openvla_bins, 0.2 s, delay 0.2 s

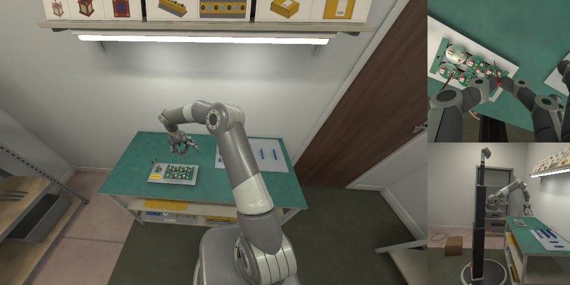R -207 58 943, 10 66 74, 90 -37 21, 0, tips 0 -13 175, 30 94 176, 0 10 177, -30 95 177. Base. Head -7 46. Camera 897, 0 -70 -72

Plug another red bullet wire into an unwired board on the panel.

106 141 120 128 138 139 0 128 128 128 128 128 128 128 128 128 128 128 128 128 128 128 128 128
